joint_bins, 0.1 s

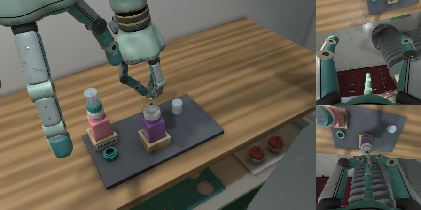R joints 105 15 -104 87 -106 105 -14, 507 -57 190, -7 -8 -99, -65 -75 10, 11, tips 0 -12 146, 12 7 146, -12 7 146. L joints 122 37 -88 105 -106 129 -64, 415 166 377, 0 0 -100, 0 -100 0, 142, tips 0 82 147, 71 -41 147, -71 -41 147. Torso joints 391. Base. Camera 165 262 562, 53 -52 -67, -74 -67 -5

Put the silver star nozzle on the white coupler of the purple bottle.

128 128 128 128 128 128 128 0 128 128 128 128 128 128 128 128 128 128 128 128 128 128 128 128 255 128 128 128 128 128 128 128 128 128 128 128 128 128
